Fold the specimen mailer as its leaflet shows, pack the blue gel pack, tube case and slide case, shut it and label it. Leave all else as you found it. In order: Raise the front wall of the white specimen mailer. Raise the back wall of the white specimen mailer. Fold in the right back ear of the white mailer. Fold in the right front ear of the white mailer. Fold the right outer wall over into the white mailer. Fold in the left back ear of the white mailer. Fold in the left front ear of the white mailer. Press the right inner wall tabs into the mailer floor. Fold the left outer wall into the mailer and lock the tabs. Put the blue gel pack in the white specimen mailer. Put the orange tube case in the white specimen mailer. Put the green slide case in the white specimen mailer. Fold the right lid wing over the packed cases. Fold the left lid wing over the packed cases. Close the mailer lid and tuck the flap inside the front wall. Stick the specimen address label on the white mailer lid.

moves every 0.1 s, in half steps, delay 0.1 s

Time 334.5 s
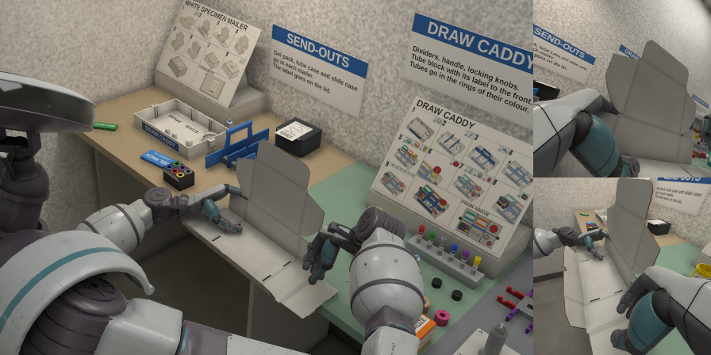C535 R548760527457589486494512599029t521533653i530583654m506583654e559712398 L504772595583533455444552435059t528480653i530400655m506401654e366778524

R532522521516548523500
R528522528518546524500
R525522533521546524500
R524524535521548524500
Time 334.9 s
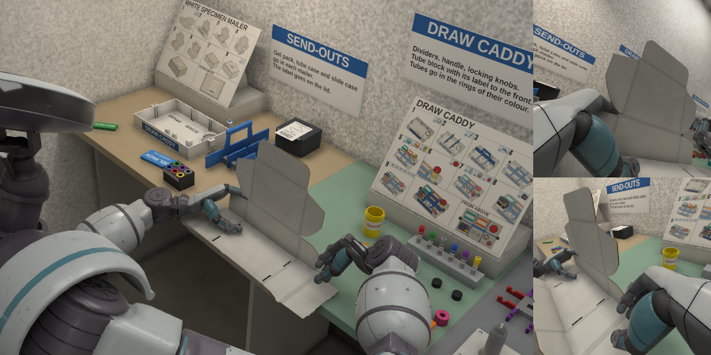C535 R554763532439579512526505596029t521533653i530583654m506583654e556718390 L504772595583534455444552435059t528480653i530400655m506401654e366778524

R519526534519548523500
R511526537519548523500e484526479
R491528543517544522500
R474528548517540519500e484530500
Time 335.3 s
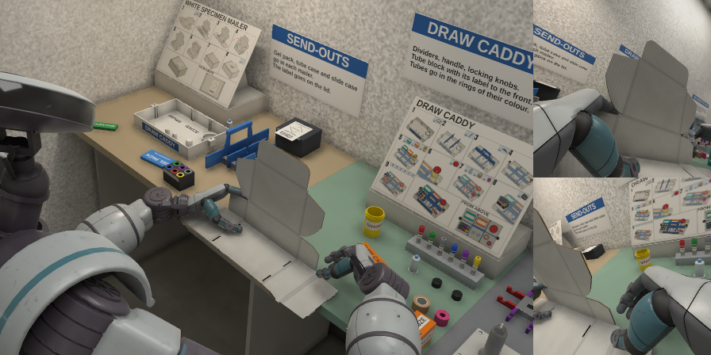C535 R558767541437563544557500582029t521533653i530583654m506583654e552725384 L504772595583534455444552435059t528480653i530400655m506401654e366778524

R473520535512526512500e485530503
R485506517507512504500e493516500
R497500505
R499502502500500500500
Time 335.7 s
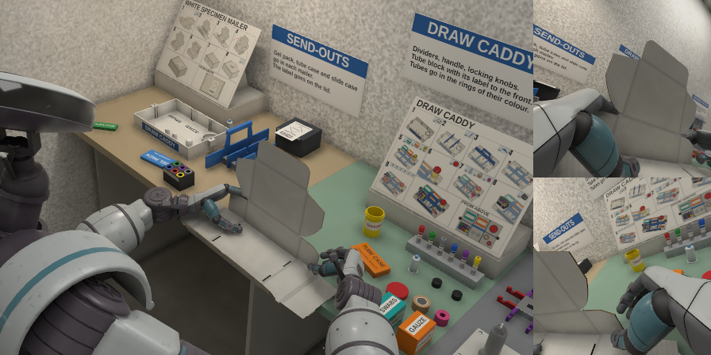C535 R554770548442553561572500569029t521533653i530583654m506583654e550729385 L504772595583533455444552435059t528480653i530400655m506401654e366778524

hold
R501502503
R489500507
R472496512
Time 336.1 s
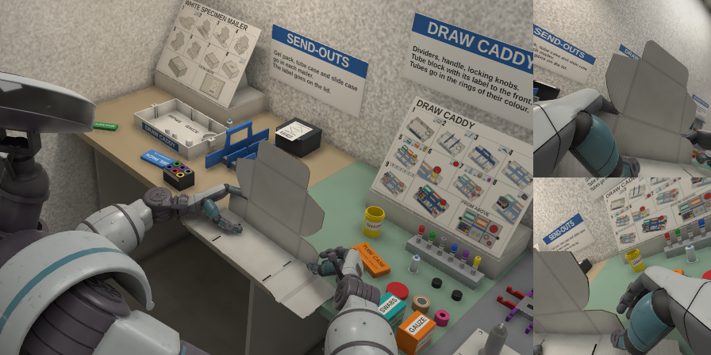C535 R554770548442553561572500569029t521533653i530583654m506583654e550729385 L504772595583533455444552435059t528480653i530400655m506401654e366778524

R460494497500502500500
R458494473500504500500
R452498463500508500500
R442496468500510500500
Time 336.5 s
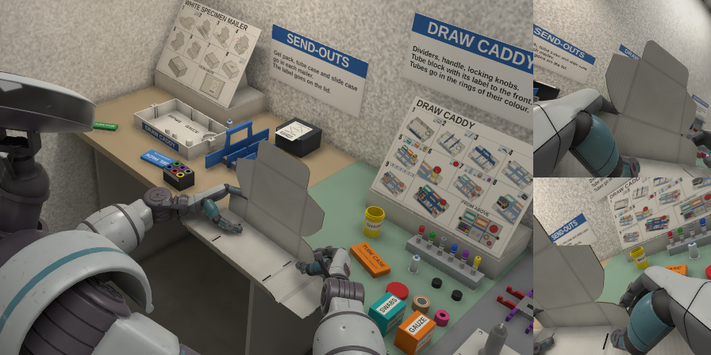C535 R546769545443553563574500567030t521533653i530584655m506583654e548732381 L504772595583533455444552435059t528480653i530400655m506401654e366778524

R435498485499510502500
R433498503501510503500i500497500
R435500520502510501500
R437500533500510500500
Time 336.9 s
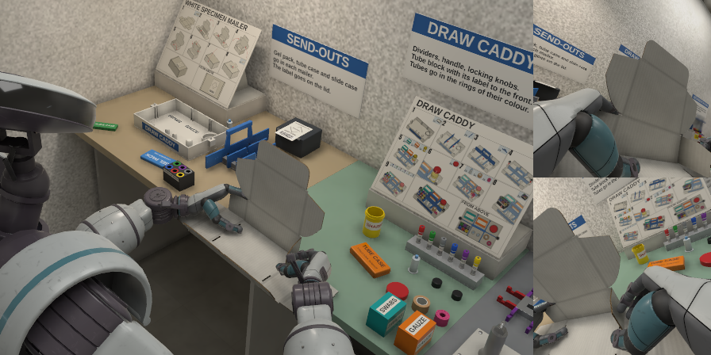C535 R532768543448553567579500561030t521533653i530584655m506583654e538744376 L504772595583534455444552435059t528480653i530400655m506401654e366778524

R447502548500516500500i500498500
R455504557500524500500e417588567
R469508554500528500500e412582567
R483506541500530500500e416568557
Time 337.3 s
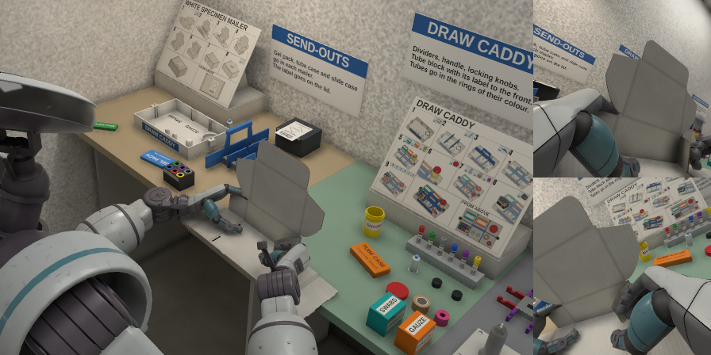C535 R522768553458553574587500549029t521533653i530581655m506583654e524761385 L504772595583534455444552435059t528480653i530400655m506401654e366778524

R491506532498530499500i500501500e419558552
R493504528498528499500i500502500
R492506530500528500500
R494506531500528500500i500502500
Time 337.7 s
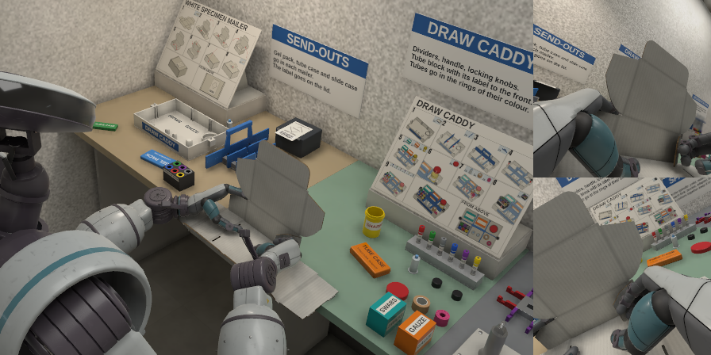C535 R521768559475553581595500530029t521533653i530581654m506583654e507774396 L504772595583534455444552435059t528480653i530400655m506401654e366778524

R493506524498520499500
R497504512i500502500
R517506482500490500500
R541508450499472502500e550476427
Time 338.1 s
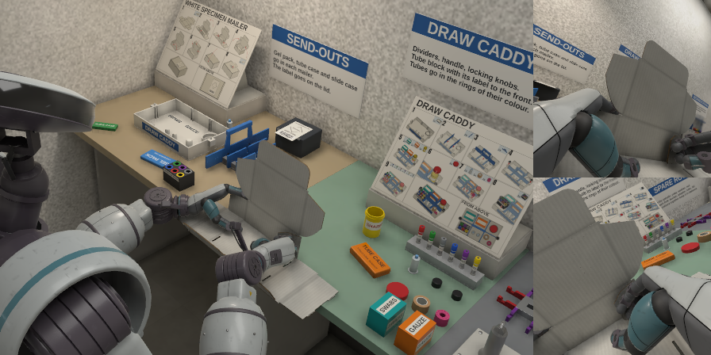C535 R521768562484553583598500519030t521533653i530583654m506583654e496779404 L504772595583533455444552435059t528480653i530400655m506401654e366778524

R560508429499462502500e557468406
R562506422500458500500e564458403
R558500420502460501500e565450404
R551494416502462501500i500499500e565444408
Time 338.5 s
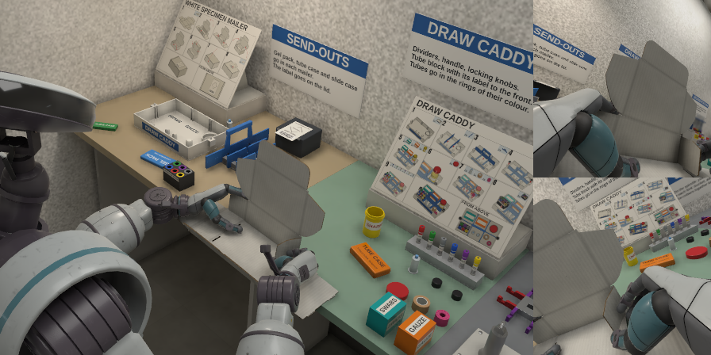C535 R531769547463554576590500544030t521533653i530584654m506583654e507773387 L504772595583534455444552435059t528480653i530400655m506401654e366778524

R543492414502464501500e580420403
R538490411500464500500e594396402
R519494412500472500500e572402405
R489506415501484503500e530432409
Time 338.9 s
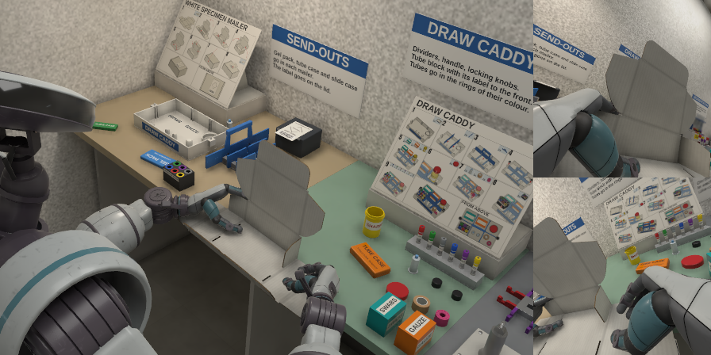C535 R538768528445554564576499565029t521533653i530583654m506583654e523757367 L504772595583534455444552435059t528480653i530400655m506401654e366778524

R476510438501492503500
R486506473
hold
hold
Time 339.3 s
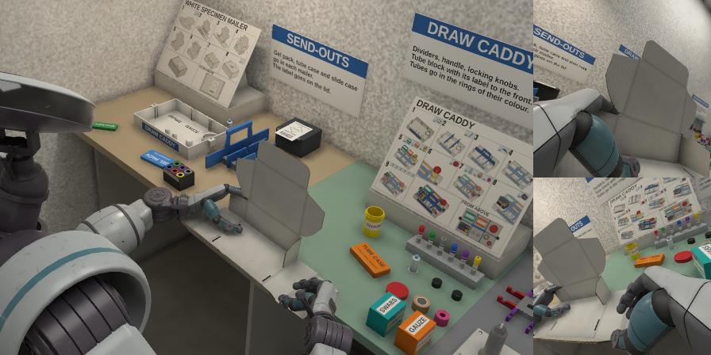C535 R534769517442553562573500569029t521533653i530583654m506583654e526748353 L504772595583533455444552435059t528480653i530400655m506401654e366778524

hold
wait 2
R503504502
R505504503
hold
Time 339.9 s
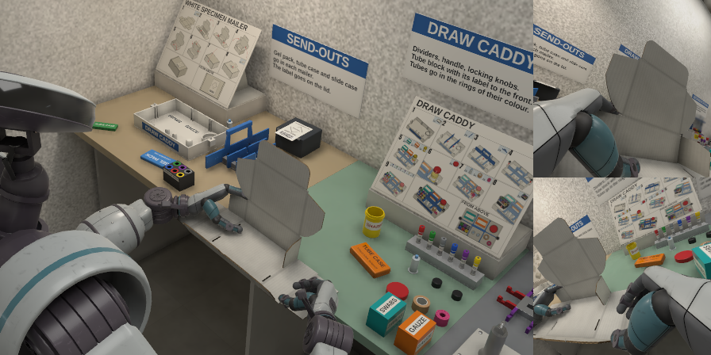C535 R535769517441553561572500569029t521533653i530583654m506583654e526748353 L504772595583534455444552435059t528480653i530400655m506401654e366778524

hold
R497502498
R473508482
R448514470
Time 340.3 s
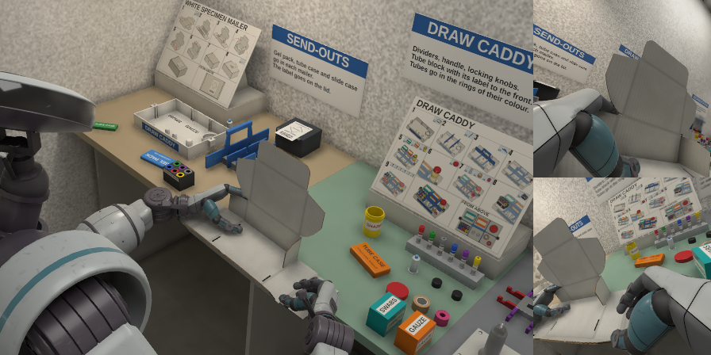C535 R535769517441553561572500569029t521533653i530583654m506583654e526748353 L504772595583534455444552435059t528480653i530400655m506401654e366778524

R441512493
R451506529
R465504549
R482502547
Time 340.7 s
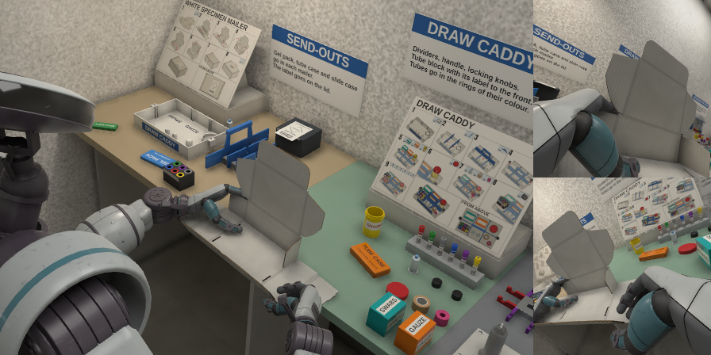C535 R524771516441553562572500569029t521533653i530583654m506583654e520752351 L504772595583533455444552435059t528480653i530400655m506401654e366778524

R516500544500508500500
R545498545500516500500
R550494550498522499500
R537488556498526499500
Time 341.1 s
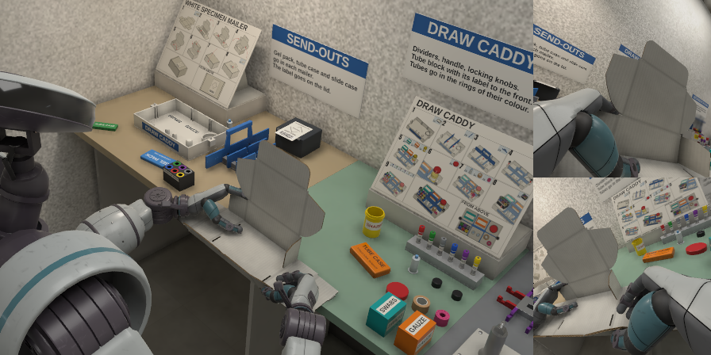C535 R526770526445553565576500565030t521532653i530583654m506583654e517760361 L504772595583534455444552435059t528480653i530400655m506401654e366778524

R519490559500530500500
R501494561500528500500
R482498559500520500500t501502499
R470498555t501503499
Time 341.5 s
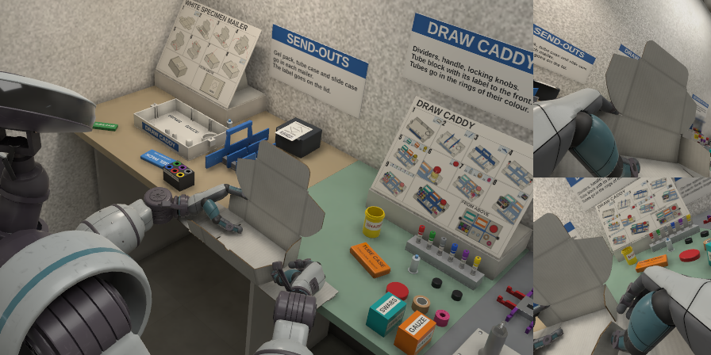C535 R531768538458553574587500550031t521532654i530583654m506583654e505772377 L504772595583534455444552435059t528480653i530400655m506401654e366778524

R467502541498498499500
R468502527498486499500t501501500
R469502521500480500500
R471502522500478500500t501499501e546476504
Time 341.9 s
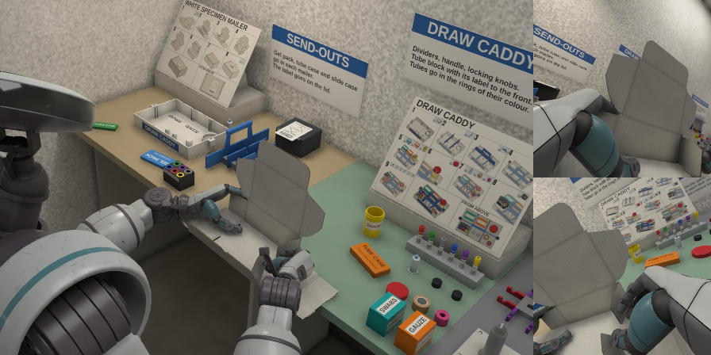C535 R524768547457553573586500550028t521535652i530583654m506583654e502776386 L504772595583533455444552435059t528480653i530400655m506401654e366778524

R468508519500474500500e559466502
R470510515500468500500t500498501e567456500
R471512513500466500500e570452504
R474512513502468501500e562456509
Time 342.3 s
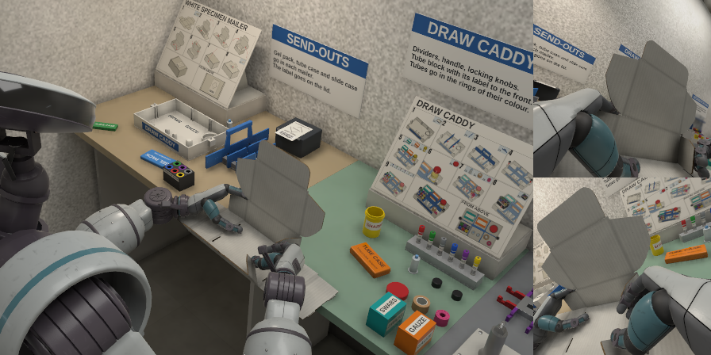C535 R517769550444554564575500566028t522534653i530583654m506583654e513769387 L504772595583534455444552435059t528480653i530400655m506401654e366778524

R484510507501478503500e537472508
R500502500t500499500e516486500
R522502478
R544502456
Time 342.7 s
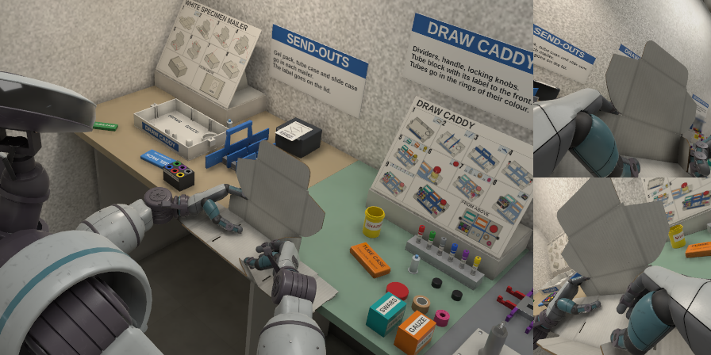C535 R513770551435553554564500577029t522534653i530583654m506583654e522763388 L504772595583534455444552435059t528480653i530400655m506401654e366778524

R557502445500500500500t499499500
R557502445t499499500
R556502444
R553502450
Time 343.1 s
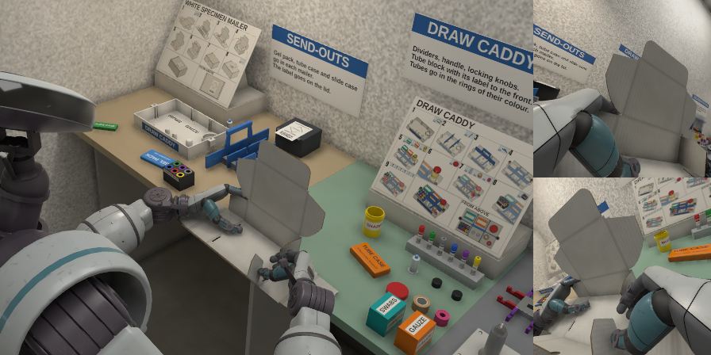C535 R523770540435553554564500577029t521533653i530583654m506583654e526757377 L504772595583534455444552435059t528480653i530400655m506401654e366778524

R534502469500500500500
R512502491
hold
hold
